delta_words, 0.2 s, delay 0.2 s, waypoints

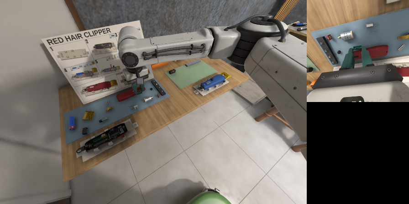R -75 384 353, 0 100 0, -88 0 -47, 25. Base. Head -28 54. Camera 1299, 0 81 58, 100 0 0

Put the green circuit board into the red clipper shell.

R left 88 up 19 near 126 tipaway 0 close 7 B499500500
